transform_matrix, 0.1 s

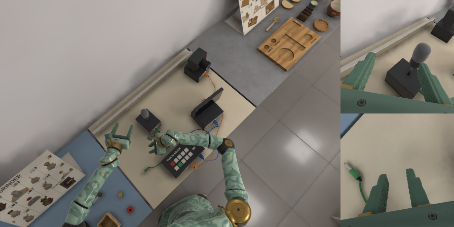R 569 -19 915, 16 60 -78, 93 -35 -8, 29. L 691 46 1119, 72 -54 -43, -60 -80 0, 66. Base. Camera 305 -64 2129, 31 -12 -94, -46 -89 -4
right matrix: 0.324 0.933 0.158 0.569 0.719 -0.351 0.599 -0.019 0.615 -0.080 -0.785 0.915; gripper: 0.029
left matrix: 0.346 -0.597 0.724 0.691 -0.262 -0.802 -0.537 0.046 0.901 -0.004 -0.434 1.119; gripper: 0.066
base: 0.000 0.000 0.000

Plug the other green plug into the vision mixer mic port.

right matrix: 0.195 0.978 0.077 0.554 0.773 -0.202 0.602 -0.005 0.604 -0.058 -0.795 0.912
